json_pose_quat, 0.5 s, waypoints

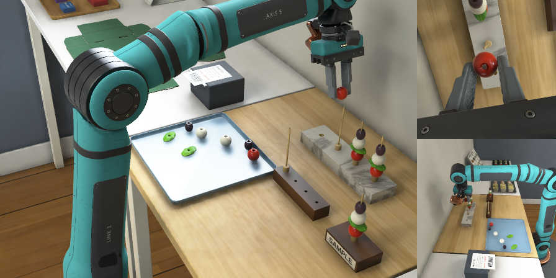R 680 32 177, 0 -29 -96, -100 0 0, 27. Camera -93 -864 834, 37 74 -57, 90 -44 0
{"arm": {"position": [0.680, 0.032, 0.177], "rotation": [0.104, 0.701, -0.698, 0.103], "gripper": 0.027}}

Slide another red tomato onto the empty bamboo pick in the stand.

{"arm": {"position": [0.680, 0.015, 0.161], "gripper": 0.025}}
